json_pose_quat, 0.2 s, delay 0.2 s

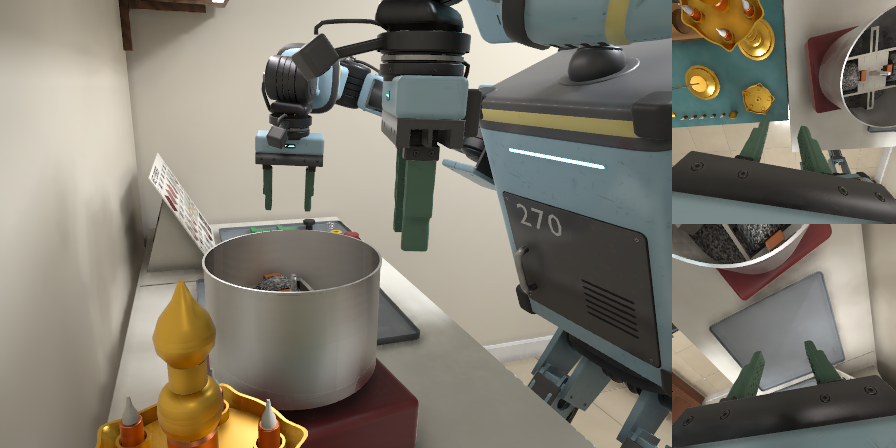R 468 -270 1058, 0 -11 -99, 95 -29 4, 57. L 493 178 1146, 0 0 -100, -37 -93 0, 40. Base. Camera 699 511 1261, -37 -89 -28, -93 38 2
{"right": {"position": [0.468, -0.270, 1.058], "rotation": [0.045, 0.804, 0.592, -0.031], "gripper": 0.057}, "left": {"position": [0.493, 0.178, 1.146], "rotation": [0.001, 0.982, -0.191, 0.001], "gripper": 0.040}, "base": [0.000, 0.000, 0.000]}

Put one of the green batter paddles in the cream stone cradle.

{"right": {"position": [0.421, -0.368, 1.020], "rotation": [0.037, 0.878, 0.478, -0.017]}, "left": {"position": [0.493, 0.178, 1.147], "rotation": [0.001, 0.982, -0.191, 0.002]}}
